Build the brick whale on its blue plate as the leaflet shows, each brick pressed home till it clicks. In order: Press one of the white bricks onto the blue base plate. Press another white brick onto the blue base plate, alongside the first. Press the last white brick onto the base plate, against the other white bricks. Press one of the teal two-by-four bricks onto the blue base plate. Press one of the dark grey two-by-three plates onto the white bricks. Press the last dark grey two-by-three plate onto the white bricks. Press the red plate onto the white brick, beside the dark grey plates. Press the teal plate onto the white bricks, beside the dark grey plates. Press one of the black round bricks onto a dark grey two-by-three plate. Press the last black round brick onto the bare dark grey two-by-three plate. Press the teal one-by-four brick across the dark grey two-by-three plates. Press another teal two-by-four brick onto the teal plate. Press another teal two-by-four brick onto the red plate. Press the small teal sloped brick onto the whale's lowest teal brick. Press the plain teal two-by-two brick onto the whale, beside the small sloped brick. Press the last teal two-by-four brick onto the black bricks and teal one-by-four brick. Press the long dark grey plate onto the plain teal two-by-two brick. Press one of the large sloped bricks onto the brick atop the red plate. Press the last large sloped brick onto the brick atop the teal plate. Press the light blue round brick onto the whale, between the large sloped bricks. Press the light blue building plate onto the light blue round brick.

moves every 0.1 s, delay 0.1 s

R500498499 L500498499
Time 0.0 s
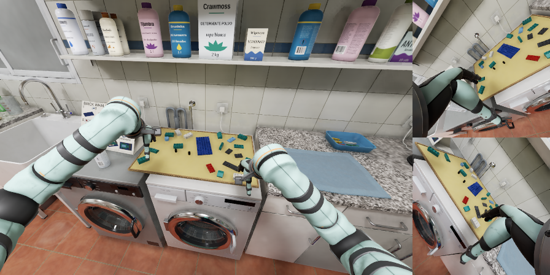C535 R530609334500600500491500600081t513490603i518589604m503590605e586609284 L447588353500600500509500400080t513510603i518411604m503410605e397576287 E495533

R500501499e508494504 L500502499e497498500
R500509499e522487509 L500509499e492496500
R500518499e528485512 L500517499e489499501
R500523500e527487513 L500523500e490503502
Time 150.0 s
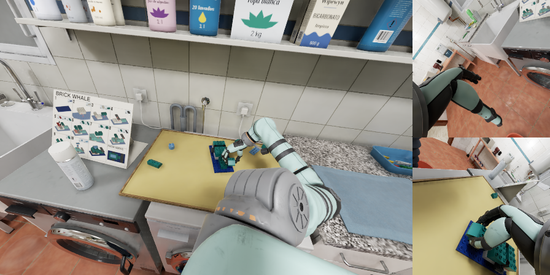C538 R532626368500600498400500498027t513519604i520558606m506558605e582596307 L366587243500600500591500459080t513510603i518411604m503410605e394558160 E434536

R490502525502494500500
R496501511
hold
R501499498501500500500
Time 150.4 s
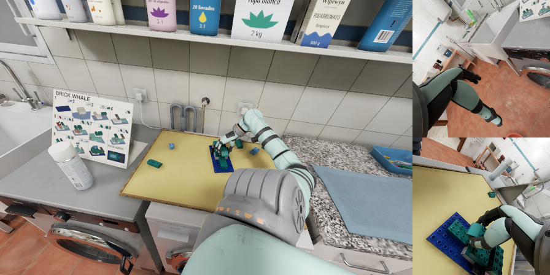C538 R527627380499600499401499488027t513519604i520558606m506558605e575595319 L366587243500600500591500459080t513510603i518411604m503410605e394558159 E434536

hold
hold
R500501499498502500500
R499504499497503501500
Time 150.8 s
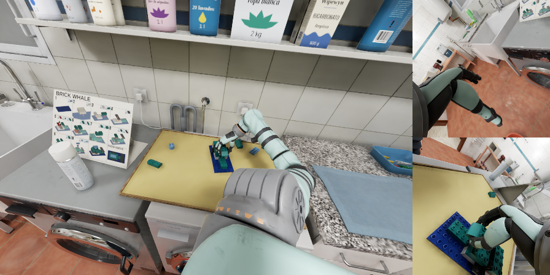C538 R527627380499600500401499487027t513519604i520558606m506558605e575595320 L366587243500600500591500459080t513510603i518411604m503410605e394558160 E434536

R499509499498503501500
R500514498
R501513499
R501509501
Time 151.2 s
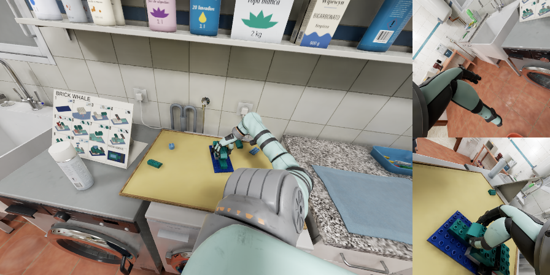C538 R527632380499600496400498491027t513519604i520558606m506558605e574597319 L366587243500600500591500459080t513510603i518411604m503410605e394558160 E434536

R501506501
R500503500
R499501499
R498500498
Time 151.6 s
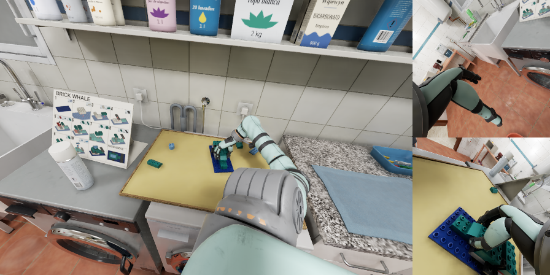C538 R527635381498600497400498491027t513518605i520557606m506558605e572599319 L366587243500600500591500459080t513510603i518411604m503410605e394558160 E434536

hold
hold
hold
hold
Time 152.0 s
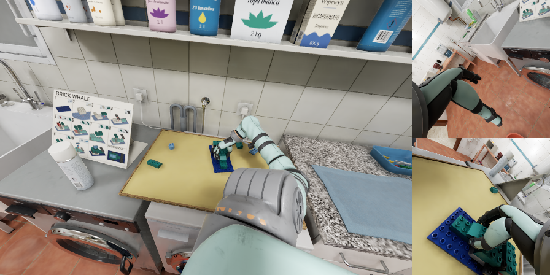C538 R526635381499600497400498491027t513518605i520557606m506558605e572599319 L366587243500600500591500459080t513510603i518411604m503410605e393558160 E434536

R500502499t503522493i499489496m499490496
R500505499t504530490i498485495m499486495
R501507499t504531489
R501507499
R501507499t504530489
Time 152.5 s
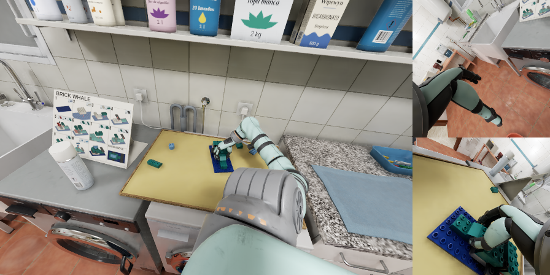C538 R526637381498600497400498491026t513518604i520556605m506557605e572600319 L366587243500600500591500459080t513510603i518411604m503410605e394558160 E434536

Rt503530489
hold
hold
R500502499t502523493i499490497m499490496
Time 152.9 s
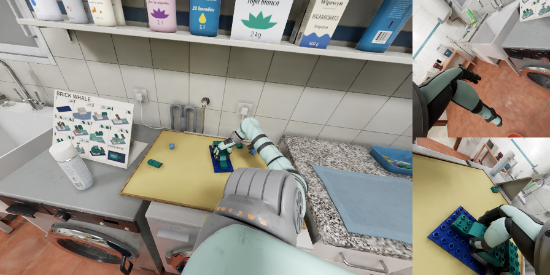C538 R526637381498600497400498491025t512518604i520556605m506557605e571600320 L366587243500600500591500459080t513510603i518411604m503410605e394559161 E434536

R500499499t501508499i500496499m500496499
Rt500499500i500501500m500501500
Rt500499500
Rt500499500i500502500m500502500
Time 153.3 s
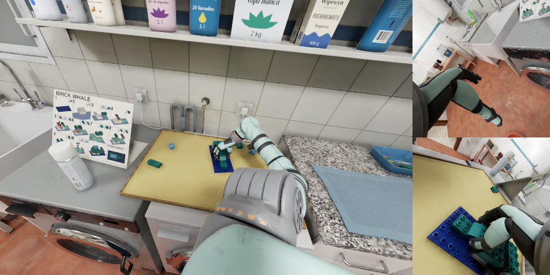C538 R526637381499600497400498491028t513517605i520557605m506557605e572600319 L366587243500600500591500459080t513510603i518411604m503410605e394558160 E434536

Rt500499500i500503500m500503500
R501498499t500496500i500506500m500506500
R501496499t500491499i500511500m500511500
R501485499t500491500i500512500m500511500
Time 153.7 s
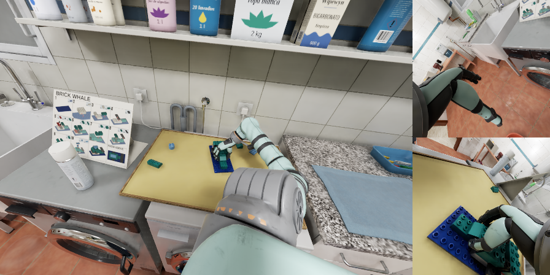C538 R526637381499600497400498491034t512514605i520560605m506561605e572600319 L366587243500600500591500459080t513510603i518411604m503410605e394558160 E434536

R503475497t500494500
R517472491500504500500
R533475484500508500500e523490477
R545485478501511500500
